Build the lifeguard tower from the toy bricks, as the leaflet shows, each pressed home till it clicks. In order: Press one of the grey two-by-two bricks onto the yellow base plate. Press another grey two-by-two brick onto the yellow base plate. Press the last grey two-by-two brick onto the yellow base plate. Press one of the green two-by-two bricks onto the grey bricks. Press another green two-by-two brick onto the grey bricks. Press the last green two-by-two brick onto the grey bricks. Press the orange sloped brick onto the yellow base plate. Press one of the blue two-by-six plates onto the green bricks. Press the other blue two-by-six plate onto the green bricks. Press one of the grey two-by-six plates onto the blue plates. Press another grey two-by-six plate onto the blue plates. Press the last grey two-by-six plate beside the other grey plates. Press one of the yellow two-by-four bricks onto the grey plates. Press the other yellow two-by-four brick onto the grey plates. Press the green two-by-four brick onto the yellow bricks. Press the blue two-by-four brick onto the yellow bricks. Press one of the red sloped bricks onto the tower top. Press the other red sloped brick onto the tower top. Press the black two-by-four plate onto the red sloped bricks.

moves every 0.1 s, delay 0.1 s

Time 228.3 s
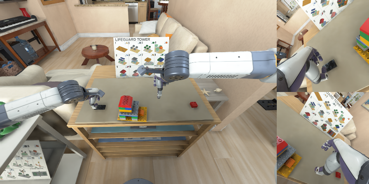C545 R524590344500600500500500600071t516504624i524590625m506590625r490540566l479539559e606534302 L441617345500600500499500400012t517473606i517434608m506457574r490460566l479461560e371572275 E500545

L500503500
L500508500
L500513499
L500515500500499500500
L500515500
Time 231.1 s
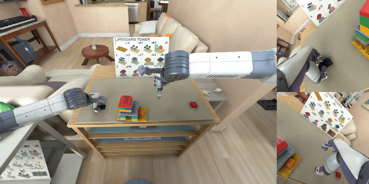C545 R524590344500600500500500600071t516504624i524590625m506590625r490540566l479539559e606534302 L442627345500600500500500400007t518469607i518438608m506457568r490459560l479460554e371575274 E500545

L501494499500502500500
L504491499500505500500
L511481498500512500500
L517470496500520500500
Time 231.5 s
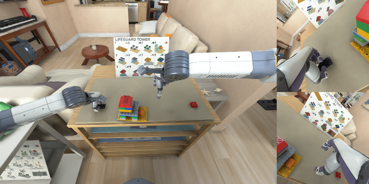C545 R524590344500600500500500600071t516504624i524590625m506590625r490540566l479539559e606534302 L443624345500600500495500400007t518469607i518438608m506457568r490459560l479460554e371574274 E500545

L523462495501526500500
L527459494501531500500
L530459493500533500500e504483513
L529459493500533499500
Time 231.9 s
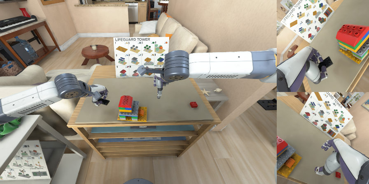C545 R524590344500600500500500600071t516504624i524590625m506590625r490540566l479539559e606534302 L453608342500600501457501410007t518469607i518438608m506457568r490459560l479460554e371570276 E500545

L529463494500533499500
L529469494499534499500
L530480494499534499500
L530491494500534499500
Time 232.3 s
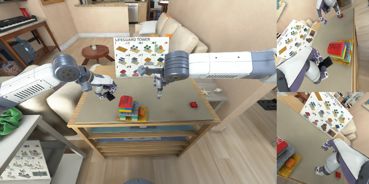C545 R524590344500600500500500600071t516504624i524590625m506590625r490540566l479539559e606534302 L465594340501600500420501440007t518469607i518438608m506457568r490459560l479460554e375565284 E500545

L529498493500533499500
L528500493500533499500t499498499
L528500494500532499500i501504498
L525501495500529500500m500499499
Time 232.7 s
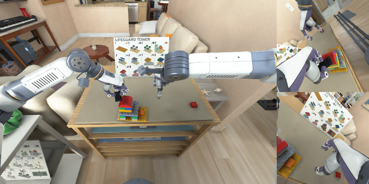C545 R524590344500600500500500600071t516504624i524590625m506590625r490540566l479539559e606534302 L477593337502600500402502483007t518469607i518438608m506457568r490459560l479460554e383567294 E500545

L520502496500523500500
L513504497500515500500
L506506498500508500500
L502508499
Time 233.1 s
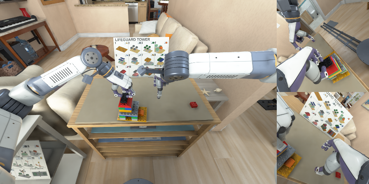C545 R524590344500600500500500600071t516504624i524590625m506590625r490540566l479539559e606534302 L484594335502600500401502512007t517469607i518438608m506456567r490459560l479460554e392569301 E500545

R500500500 L500507500
L500505500
hold
L500501500
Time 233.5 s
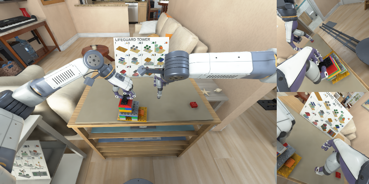C545 R524590344500600500500500600071t516504624i524590625m506590625r490540566l479539559e606534302 L484596335502600499401502513007t517469607i518438608m506456567r490459560l479460554e393571301 E500545

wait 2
L500500501499499500500e500496501
L499500501498498500500
L499501501
hold
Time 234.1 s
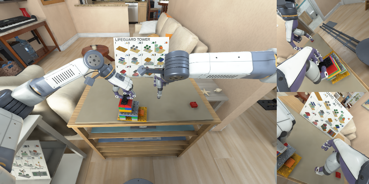C545 R524590344500600500500500600071t516504624i524590625m506590625r490540566l479539559e606534302 L484596335502600498401502512007t517469607i518438608m506456567r490459560l479460554e393570301 E500545

L500502500
L500503500
hold
L500502500
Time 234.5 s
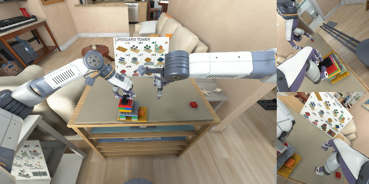C545 R524590344500600500500500600071t516504624i524590625m506590625r490540566l479539559e606534302 L484597336502600498401502511007t517469607i518438608m506456567r490459560l479460554e392570301 E500545

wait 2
L500505500
L500508500501500501500
L500510500
L500512500501500502500
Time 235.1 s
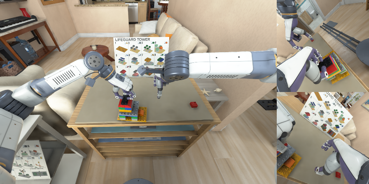C545 R524590344500600500500500600071t516504624i524590625m506590625r490540566l479539559e606534302 L484598336502600499401502511008t518469606i518438607m506456567r490459560l479460554e392570301 E500545

L500516500
L500519500
L500517500
hold
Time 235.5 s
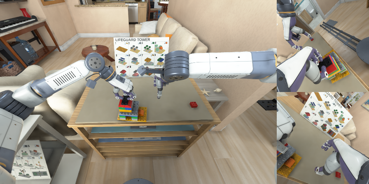C545 R524590344500600500500500600071t516504624i524590625m506590625r490540566l479539559e606534303 L484599336501600500401501511008t518469605i518437606m506456567r490459560l479460554e393571302 E500545

L500512500
L500507500
L500504500
L500501500
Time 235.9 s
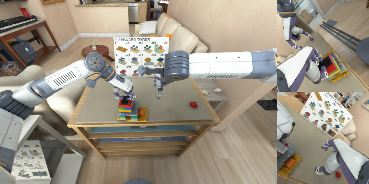C545 R524590344500600500500500600071t516504624i524590625m506590625r490540566l479539559e606534302 L484599336500600500401500511008t518469606i518437607m506456567r490459560l479460554e393571302 E500545

L500501500500500500500
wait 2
L500500500t500499499i500502499
Lt501500500i500501500
L500499500t500502500i500498500
L500498500t500504500i500496500
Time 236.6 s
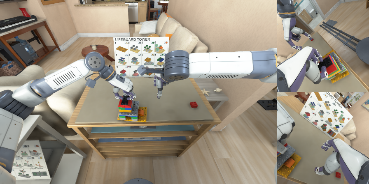C545 R524590344500600500500500600071t516504624i524590625m506590625r490540566l479539559e606534302 L484598336500600500401500511008t518469607i518438608m506456567r490459560l479460554e393570301 E500545

L500496500
L499493500m500501503r500500502l500500502
L495484501m500501505r500501504l500500503
L489477502t499505500i499494500m500500505r500501505
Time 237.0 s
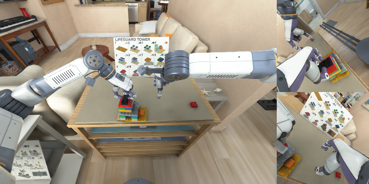C545 R524590344500600500500500600071t516504624i524590625m506590625r490540566l479539559e606534302 L484596335500600500401500511013t518473607i518434608m506456569r490459561l479460555e393570302 E500545

L476477505t497514505i497483507m500500504r500501503
L463483507t498517513i497478517r500500502l500500502e481489486
L451490510t498518516i498484515
L444496511i500493508m500500501
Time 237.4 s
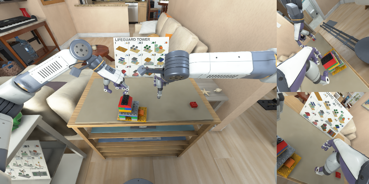C545 R524590344500600500500500600071t516504624i524590625m506590625r490540566l479539559e606534302 L472588338500600500401500511037t515488615i514414620m506457574r490460565l478460558e388566299 E500545

L441501511i501499501l500501501
L443503511t500501501
L450505510
L459506508l501500500
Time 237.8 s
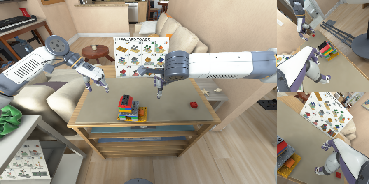C545 R524590344500600500500500600071t516504624i524590625m506590625r490540566l479539559e606534302 L449588342501600500401501511047t515496624i515411624m506457574r490460566l478461559e379565289 E500545

L475505505e493498491
L487504503e496497495
L496502501
L499501500
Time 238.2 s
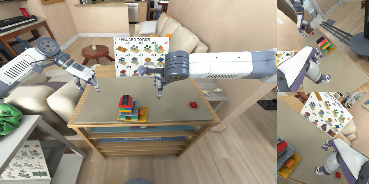C545 R524590344500600500500500600071t516504624i524590625m506590625r490540566l479539559e606534302 L439590344501600500401501511047t515496623i515411624m506457574r490460566l479461559e375565284 E500545

hold
hold
hold
hold
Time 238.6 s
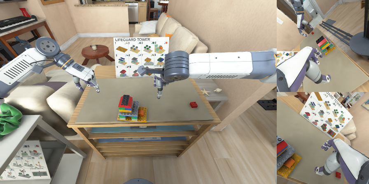C545 R524590344500600500500500600071t516504624i524590625m506590625r490540566l479539559e606534302 L439590344500600500401500511047t515496623i515411624m506457574r490460566l479461559e375565284 E500545

hold
hold
hold
hold
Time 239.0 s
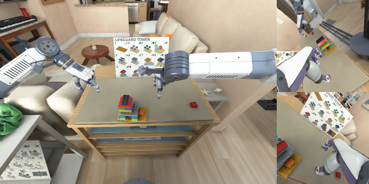C545 R524590344500600500500500600071t516504624i524590625m506590625r490540566l479539559e606534302 L439590344500600500401500511047t515496623i515411624m506457574r490460566l479461559e375565284 E500545

done
